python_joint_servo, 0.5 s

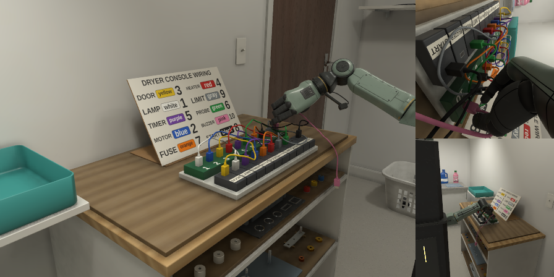R joints 93 9 105 41 -71 -107, 183 -587 950, -1 -75 -66, 100 -1 0, 11, tips 20 35 149, 21 78 150, 8 52 88, -14 48 80. Torso joints 697. Base. Camera 1205 -25 1267, -72 -62 -32, -65 76 0
arm.servo_j([1.615, 0.151, 1.829, 0.717, -1.242, -1.873])
arm.gripper.move(0.011)
arm.move_thumb(0.020, 0.035, 0.149)
arm.move_index(0.021, 0.078, 0.150)
arm.move_middle(0.008, 0.052, 0.088)
arm.move_ring(-0.014, 0.048, 0.080)
torso.move(0.697)
base.move(0.000, 0.000, 0.000)

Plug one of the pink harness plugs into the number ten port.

arm.servo_j([1.615, 0.152, 1.829, 0.719, -1.244, -1.871])
arm.gripper.move(0.009)
arm.move_thumb(0.019, 0.037, 0.149)
arm.move_index(0.020, 0.077, 0.150)
arm.move_middle(0.008, 0.052, 0.089)
arm.move_ring(-0.014, 0.048, 0.079)
